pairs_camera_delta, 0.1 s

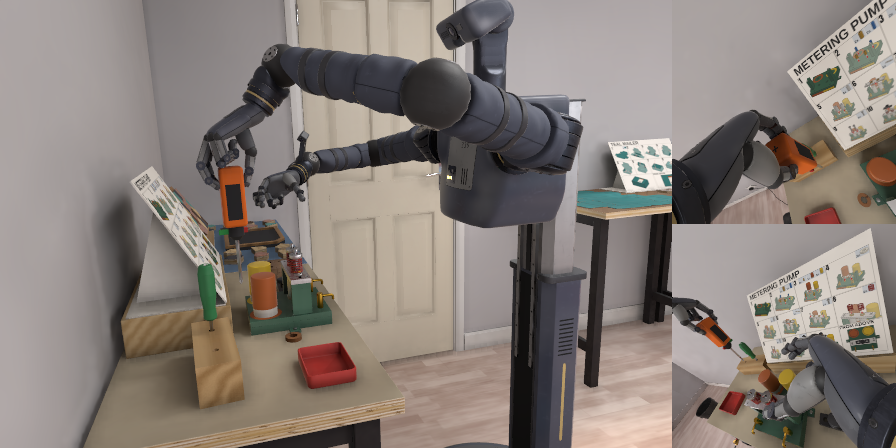R -136 -62 1196, 24 58 -78, -97 10 -23, 85, tips 15 -4 125, 24 97 126, 6 97 125, -10 40 66, -21 39 60. L -189 -78 855, 4 98 20, 95 -10 28, 36, tips 15 -22 124, 23 -73 125, 5 -73 125, -10 -43 56, -22 -42 51. Base. Camera 426, -5 -98 -20

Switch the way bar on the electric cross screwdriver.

R: position x=+1 y=+0 z=+1 grip=-1 thumb thumb_x=+0 thumb_y=+0 thumb_z=+0 index index_x=+0 index_y=+0 index_z=+0 middle middle_x=+0 middle_y=+0 middle_z=+0 ring ring_x=+0 ring_y=+0 ring_z=+0 little little_x=+0 little_y=+0 little_z=+0 | L: position x=+10 y=-27 z=+42 rotation rx=+0.4 ry=+0.4 rz=+0.4 grip=-15 thumb thumb_x=+3 thumb_y=-29 thumb_z=-9 index index_x=-1 index_y=+16 index_z=-4 middle middle_x=+0 middle_y=+15 middle_z=-5 ring ring_x=+0 ring_y=+0 ring_z=+0 little little_x=+1 little_y=+1 little_z=+1 | base forward=+0 left=+0 turn_left=+0.0
